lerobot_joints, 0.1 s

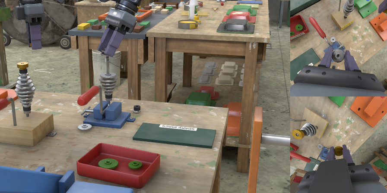R joints 102 62 -125 127 -67 -9 -161, 346 -303 232, 0 0 -100, -73 -68 0, 27. L joints 72 10 -101 119 -68 -49 -36, 319 -85 220, 35 -35 -87, -71 -70 0, 40. Torso joints 628. Base. Camera 1508 345 513, -91 -24 -33, -25 97 0
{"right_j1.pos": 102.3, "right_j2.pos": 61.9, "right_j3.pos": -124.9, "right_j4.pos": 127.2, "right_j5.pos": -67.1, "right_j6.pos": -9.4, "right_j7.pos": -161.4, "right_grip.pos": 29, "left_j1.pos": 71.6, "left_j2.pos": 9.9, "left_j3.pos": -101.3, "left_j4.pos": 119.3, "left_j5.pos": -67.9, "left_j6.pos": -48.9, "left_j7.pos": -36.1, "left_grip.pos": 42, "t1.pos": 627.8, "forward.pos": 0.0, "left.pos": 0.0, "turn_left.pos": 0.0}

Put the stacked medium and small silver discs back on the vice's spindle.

{"right_j1.pos": 102.3, "right_j2.pos": 62.0, "right_j3.pos": -124.9, "right_j4.pos": 127.2, "right_j5.pos": -67.1, "right_j6.pos": -9.4, "right_j7.pos": -161.4, "right_grip.pos": 0, "left_j1.pos": 71.0, "left_j2.pos": 10.2, "left_j3.pos": -102.0, "left_j4.pos": 118.7, "left_j5.pos": -66.2, "left_j6.pos": -49.5, "left_j7.pos": -37.8, "left_grip.pos": 31, "t1.pos": 627.8, "forward.pos": 0.1, "left.pos": 0.0, "turn_left.pos": 0.0}
